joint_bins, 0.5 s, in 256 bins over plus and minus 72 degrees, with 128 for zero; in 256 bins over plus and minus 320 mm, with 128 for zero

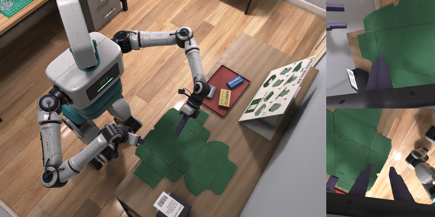R joints 75 43 -57 119 -87 90 -32, 404 -79 108, 9 41 -91, -95 -23 -20, 44. L joints 99 42 -102 85 -45 57 31, 532 64 102, 2 -70 -71, -2 71 -70, 0. Torso joints 296. Base. Camera 794 -418 1348, -28 39 -88, 79 62 2

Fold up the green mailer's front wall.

162 96 95 129 116 128 178 87 128 128 128 128 128 128 128 0 128 128 128 128
